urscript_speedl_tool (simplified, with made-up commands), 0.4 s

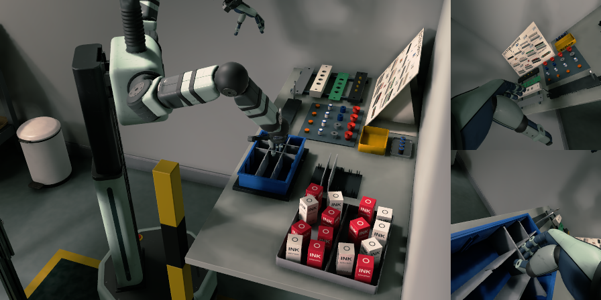R 133 1015 1397, -1 100 6, 13 -5 99, 10, tips 13 28 104, 18 51 106, 4 50 106, -11 51 102. L 64 732 1780, 0 100 0, -99 0 -16, 81, tips 13 10 103, 18 -89 104, 3 -89 105, -11 -90 102. Base. Camera 1076, -2 58 81, 100 3 0

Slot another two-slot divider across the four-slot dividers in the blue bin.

right: speedl(in_tool([-0.006, 0.005, -0.123, 0.00, -0.01, 0.06]), a=5)
right: rq_move(223)
right: set_thumb([0.000, 0.000, 0.000])
right: set_index([0.000, 0.000, 0.000])
right: set_middle([0.000, 0.000, 0.000])
right: set_ring([0.000, 0.000, 0.000])
left: speedl(in_tool([0.000, 0.000, 0.000, 0.00, 0.00, 0.00]), a=5)
left: rq_move(0)
left: set_thumb([0.000, 0.000, 0.000])
left: set_index([0.000, 0.000, 0.000])
left: set_middle([0.000, 0.000, 0.000])
left: set_ring([0.000, 0.000, 0.000])
set_base([0.000, 0.000, 0.000])
